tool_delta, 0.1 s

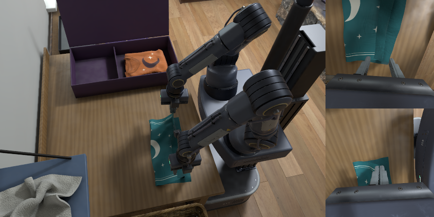R 75 959 663, 0 100 0, 100 0 8, 2. L 109 988 399, 1 100 1, 98 -1 22, 51. Base. Camera 1040, 3 82 57, 100 -3 0

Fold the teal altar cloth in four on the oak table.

R497497494500500500501 L500500500
